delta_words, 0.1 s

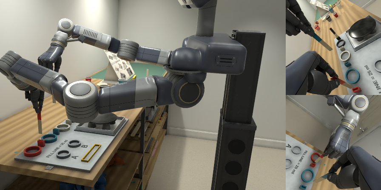R -364 273 1082, -2 100 -6, -32 -6 -95, 0, tips 15 41 125, 16 54 126, 6 44 68, -10 41 60, -22 40 55. L -387 365 968, 0 100 9, -9 9 -99, 0, tips 15 -39 124, 17 -52 126, 7 -44 69, -10 -41 61, -21 -40 55. Base. Camera 538, 1 29 96, 100 -4 0

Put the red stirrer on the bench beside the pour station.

R right 0t501506498i501494498m500500500r500500500l500500500 L left 1 down 12 away 1t501496499i501505498m500500501r500500500l500500500 B500500500
